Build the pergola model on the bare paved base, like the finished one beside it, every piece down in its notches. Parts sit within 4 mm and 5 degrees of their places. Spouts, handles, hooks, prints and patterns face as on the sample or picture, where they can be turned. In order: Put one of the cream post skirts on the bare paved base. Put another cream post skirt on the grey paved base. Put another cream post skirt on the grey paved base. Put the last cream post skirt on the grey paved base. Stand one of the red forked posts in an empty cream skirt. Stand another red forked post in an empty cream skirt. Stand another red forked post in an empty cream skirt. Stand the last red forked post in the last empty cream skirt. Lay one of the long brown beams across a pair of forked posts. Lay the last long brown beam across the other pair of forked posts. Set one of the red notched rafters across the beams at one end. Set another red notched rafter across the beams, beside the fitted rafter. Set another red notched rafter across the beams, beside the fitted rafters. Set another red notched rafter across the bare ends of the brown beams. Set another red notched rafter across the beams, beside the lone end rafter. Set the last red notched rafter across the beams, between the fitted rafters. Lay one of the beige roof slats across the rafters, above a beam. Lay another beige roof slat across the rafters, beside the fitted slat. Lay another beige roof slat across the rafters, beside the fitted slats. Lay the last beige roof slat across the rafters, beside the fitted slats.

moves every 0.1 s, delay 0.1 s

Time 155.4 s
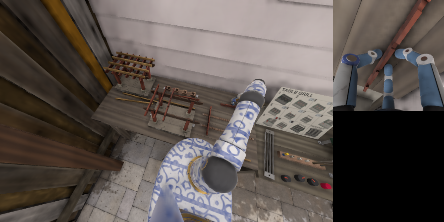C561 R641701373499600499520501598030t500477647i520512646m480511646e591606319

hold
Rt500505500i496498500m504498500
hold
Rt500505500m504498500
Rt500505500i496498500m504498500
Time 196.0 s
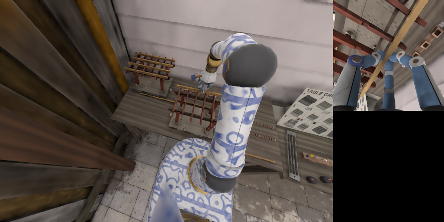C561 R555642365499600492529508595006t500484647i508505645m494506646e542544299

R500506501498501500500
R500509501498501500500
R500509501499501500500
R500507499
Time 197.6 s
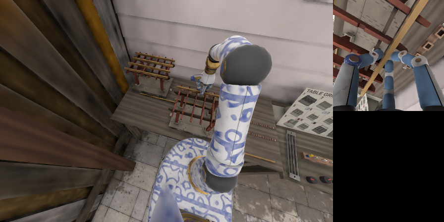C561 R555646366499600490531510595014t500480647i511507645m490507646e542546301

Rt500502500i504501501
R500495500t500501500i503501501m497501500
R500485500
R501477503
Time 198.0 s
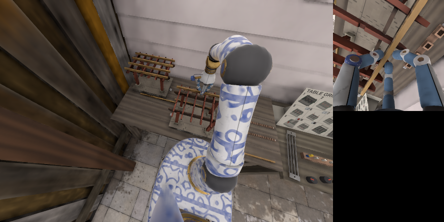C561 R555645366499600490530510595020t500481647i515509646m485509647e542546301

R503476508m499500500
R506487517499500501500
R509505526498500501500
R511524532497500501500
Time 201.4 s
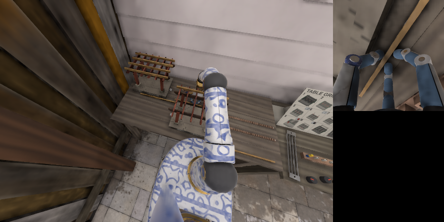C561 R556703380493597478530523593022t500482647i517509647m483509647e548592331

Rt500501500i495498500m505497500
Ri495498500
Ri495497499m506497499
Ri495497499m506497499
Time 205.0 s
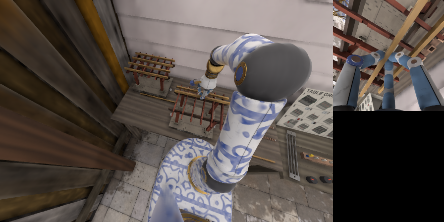C561 R551640351498600493529507595006t500483647i507504646m494505646e542537286

hold
R500500500
hold
R500501500
R500503501498501501500
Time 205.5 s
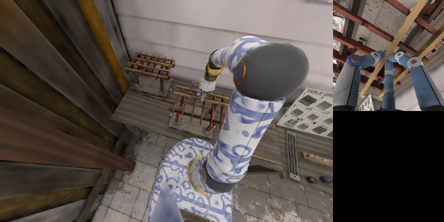C561 R551642350498600493529508595006t500483647i507504646m494505646e542537286

R501505501496501502500
R501507502496500501500
R501507501497500501500
R500507500
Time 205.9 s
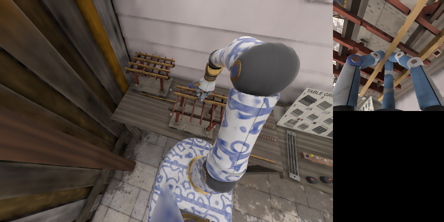C561 R551644350496599488529513595006t500483647i507504646m494505646e542539290

R500505500
R500503500
hold
hold
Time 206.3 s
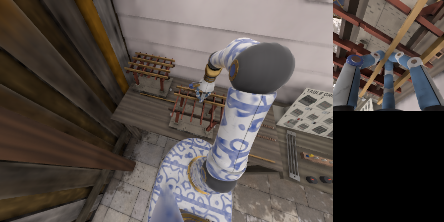C561 R551646351496599487529514595007t500482647i507505647m493505647e542540291

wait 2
Rt500504499i496498498m503497498
Rt500499500i499500500m501500500
Ri501500500m499500500
Rt500498500i502501500m499501500
Rt500498500i502501500m498501500
Rt500498500i503501500m497501500
Rt500496500i508504500m491504500
Rt500498500
Rt500501499
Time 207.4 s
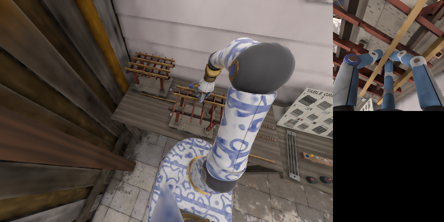C561 R551646351496599487529514595018t500478647i512507646m488507647e542540291

Rt500503499
R500495500
R500485500
R496477500
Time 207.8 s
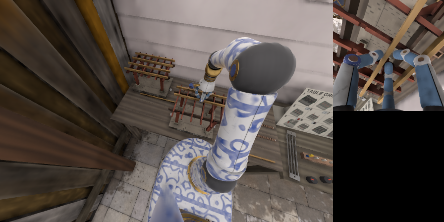C561 R551646350496599487529514595022t500480646i516510647m484510647e542539291

R488474499
R475478500
R461485503500500499500
R452492505501500498500
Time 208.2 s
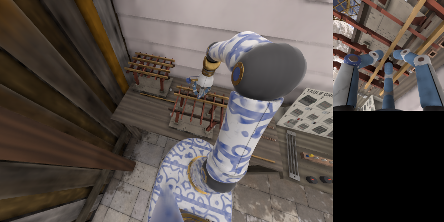C561 R544635351496599487530513595022t500480646i516510647m484510647e541537286

R446496505503500498500
R445499505504500498500
R445502506504499497500
R446507506504499497500
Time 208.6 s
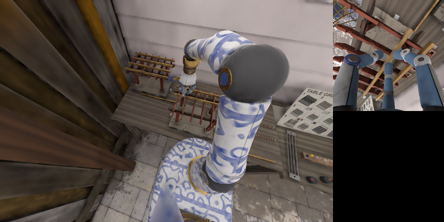C561 R522634353500600492530508595022t500480646i516510647m484510647e534537285

R447512505504500497500
R451520505504500498500
R456530504504499498500
R464539504504499497500
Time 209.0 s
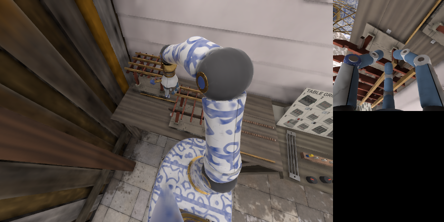C561 R501641355505600497529502596022t500480646i516510647m484510647e525540289

R472546504504500497500e472519514
R481550506505500498500
R489552508505499498500
R496553510504499498500
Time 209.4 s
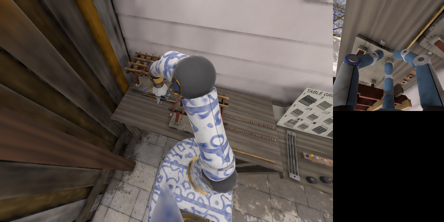C561 R490660357510599503529495596022t500480646i516510647m484510647e513549295

R501554512
R506553514502500499500
R510551518
R516544525
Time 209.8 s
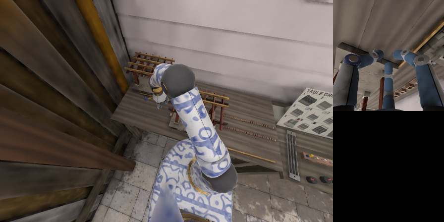C561 R490682362512599505528491596022t500480646i516510647m484510647e506561305

R521536532
R525525534
R524515531
R522507526
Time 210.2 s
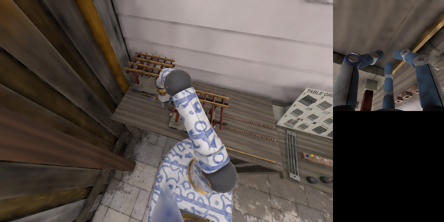C561 R498696375512599505528491596022t500480646i516510647m484510647e508575316

R519504521
R518502517
R516501515
R512500510
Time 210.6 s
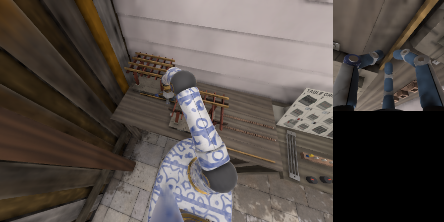C561 R506698384512599506528491596022t500480646i516510647m484510647e513581321

R506500504
hold
hold
R500505500t500499500i502501500m498501500
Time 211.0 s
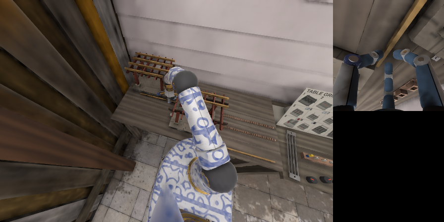C561 R508698386512599506528491596022t500480646i516510647m484510647e515582322

R500510500
R500512501
R500510501
R500506500
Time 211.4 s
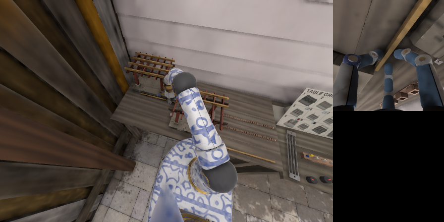C561 R508702386512599506528491596026t500480646i518511647m482511647e515585323

hold
hold
Rt500502500i498498500m503498500
Rt500504500i496497500m505497500
Rt500504500i496497500
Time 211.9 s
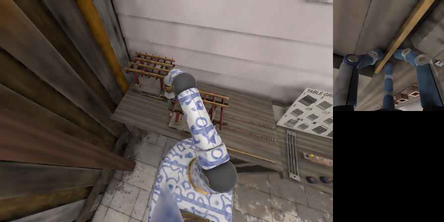C561 R508703386512599506528491596025t500480646i518510647m482510647e515586324

Rt500504501i495497500m505497500
Rt500504501i495498500m505497500
Rt500501500i495497500m505497500
Rt500499499i499500499m506496499
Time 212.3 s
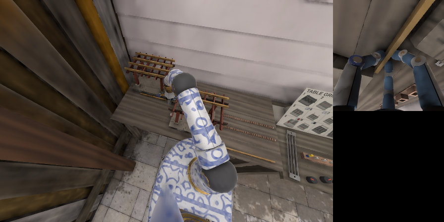C561 R508703386512599506528491596014t500484648i512508647m488508648e515586324

Rm506496499
Rm506496499
Rt500503499i497498499m503497498
Rt500508497i492495496m508495494
